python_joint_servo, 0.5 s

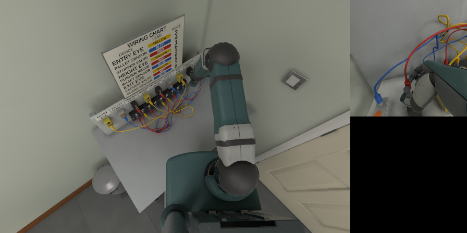R joints -3 63 86 -2 -155, 743 14 147, 91 -20 -37, -30 32 -90, 3, tips 18 33 106, 19 58 109, 7 45 63. Torso joints 859. Camera 5 172 941, 47 -1 -88, -2 -100 0
arm.servo_j([-0.060, 1.093, 1.502, -0.031, -2.707])
arm.gripper.move(0.003)
arm.move_thumb(0.018, 0.033, 0.106)
arm.move_index(0.019, 0.058, 0.109)
arm.move_middle(0.007, 0.045, 0.063)
torso.move(0.859)

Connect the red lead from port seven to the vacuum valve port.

arm.servo_j([-0.083, 1.127, 1.414, 0.038, -2.716])
arm.gripper.move(0.000)
arm.move_thumb(0.018, 0.039, 0.104)
arm.move_index(0.020, 0.052, 0.105)
